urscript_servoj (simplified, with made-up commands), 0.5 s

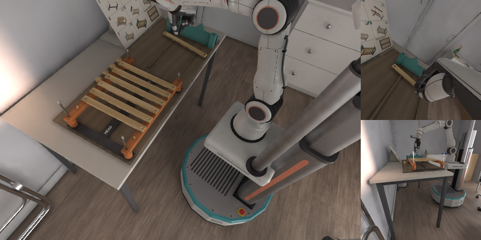R joints 1 13 97 -67 81 73, 624 -155 951, 1 -6 -100, 16 -99 6, 0, tips 21 58 177, 34 74 178, 9 74 178, -14 57 94, -31 55 84. Torso joints 382. Base. Camera 60 635 1617, 27 -46 -84, -79 -61 8
servoj([0.0225, 0.2324, 1.6863, -1.1619, 1.4117, 1.2705])
rq_move(255)
set_thumb([0.021, 0.058, 0.177])
set_index([0.034, 0.074, 0.178])
set_middle([0.009, 0.074, 0.178])
set_ring([-0.014, 0.057, 0.094])
set_little([-0.031, 0.055, 0.084])
set_torso([0.382])
set_base([0.000, 0.000, 0.0000])

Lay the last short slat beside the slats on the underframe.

servoj([0.0765, 0.2805, 1.6633, -1.1571, 1.3825, 1.2978])
rq_move(197)
set_thumb([0.021, 0.040, 0.177])
set_index([0.034, 0.093, 0.179])
set_middle([0.009, 0.092, 0.178])
set_little([-0.030, 0.055, 0.084])
